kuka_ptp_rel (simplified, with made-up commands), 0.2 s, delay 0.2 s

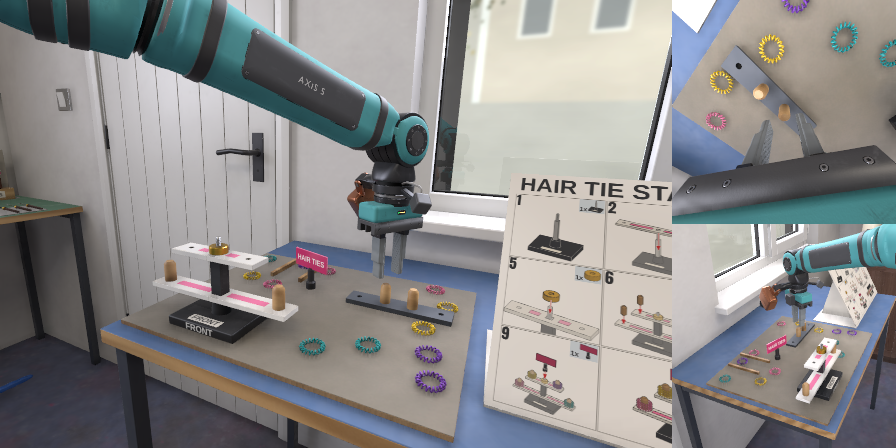R joints 33 18 90 0 72 -87, 706 -412 842, 0 0 -100, -82 58 0, 33. Camera 124 -531 1059, 91 35 -23, 36 -93 3

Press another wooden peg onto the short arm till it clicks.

PTP_REL {A1 -0.06, A2 0.34, A3 0.99, A4 0.00, A5 -1.32, A6 0.06}
